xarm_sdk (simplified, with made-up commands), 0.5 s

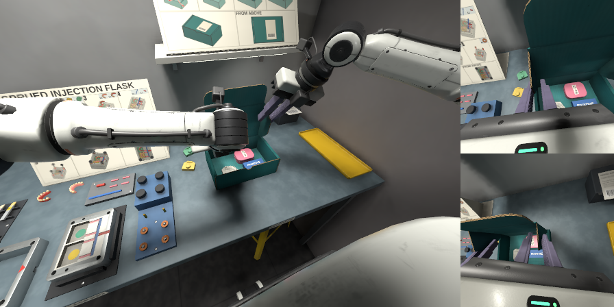R 521 -315 981, 50 20 -84, -20 -92 -33, 26. L 529 -118 930, 73 -4 -68, -5 -100 0, 19. Base. Head -22 44. Camera 146 -31 1253, 67 -27 -69, -38 -93 0
right.set_servo_cartesian([521.4, -315.0, 981.5, -158.5, -24.9, -21.6])
right.set_gripper_position(172)
left.set_servo_cartesian([528.9, -118.1, 929.9, -180.0, -47.2, -3.0])
left.set_gripper_position(123)
base.move(0.0, 0.0, 0.0)
head.move(-22.3, 43.9)

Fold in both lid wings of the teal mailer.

right.set_servo_cartesian([521.2, -314.7, 980.1, -158.3, -24.8, -21.6])
right.set_gripper_position(171)
left.set_servo_cartesian([529.9, -118.5, 930.0, -179.9, -47.2, -3.0])
left.set_gripper_position(0)
base.move(-0.1, 0.0, 0.0)
